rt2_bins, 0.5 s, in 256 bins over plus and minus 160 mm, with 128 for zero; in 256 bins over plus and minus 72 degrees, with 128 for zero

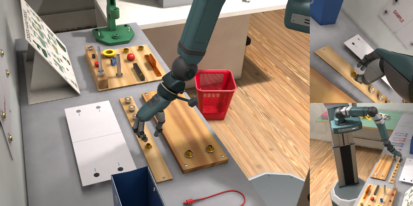R 384 496 41, -1 0 -100, 57 82 0, 23, tips 15 28 124, 24 66 126, 6 66 125. Base. Camera -135 1216 811, 46 -66 -59, -82 -57 0

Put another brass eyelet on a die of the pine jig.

0 133 129 123 128 128 127 193 128 128 128 128 128 128 128 128 128 128 128 128
